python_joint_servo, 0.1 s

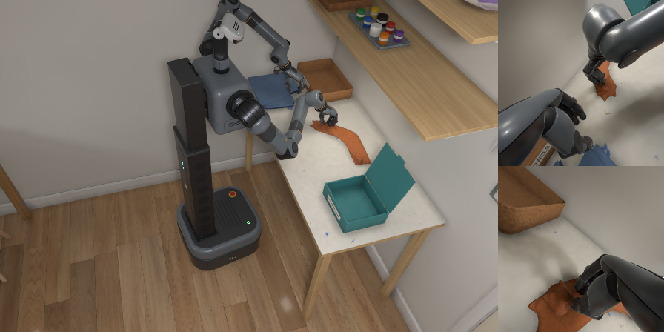R joints 31 16 -43 87 1 -79 60, 622 -59 33, -1 0 -100, 98 -17 -1, 14, tips 17 32 123, 25 62 125, 6 61 124, -14 62 121. L joints 107 73 -124 109 -91 19 -156, 523 135 142, 0 0 -100, -83 56 0, 32, tips 17 -23 124, 26 -71 125, 6 -71 124, -15 -71 121. Torso joints 668. Base. Camera -484 -1340 1482, 30 60 -74, 90 -43 2
right.servo_j([0.535, 0.279, -0.747, 1.518, 0.026, -1.371, 1.053])
right.gripper.move(0.014)
right.move_thumb(0.017, 0.032, 0.123)
right.move_index(0.025, 0.062, 0.125)
right.move_middle(0.006, 0.061, 0.124)
right.move_ring(-0.014, 0.062, 0.121)
left.servo_j([1.867, 1.275, -2.172, 1.910, -1.594, 0.340, -2.724])
left.gripper.move(0.032)
left.move_thumb(0.017, -0.023, 0.124)
left.move_index(0.026, -0.071, 0.125)
left.move_middle(0.006, -0.071, 0.124)
left.move_ring(-0.015, -0.071, 0.121)
torso.move(0.668)
base.move(0.000, 0.000, 0.000)

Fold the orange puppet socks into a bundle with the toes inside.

right.gripper.move(0.006)
right.move_thumb(0.017, 0.036, 0.123)
right.move_index(0.025, 0.057, 0.125)
right.move_middle(0.006, 0.056, 0.124)
right.move_ring(-0.014, 0.056, 0.121)
left.move_index(0.025, -0.071, 0.125)
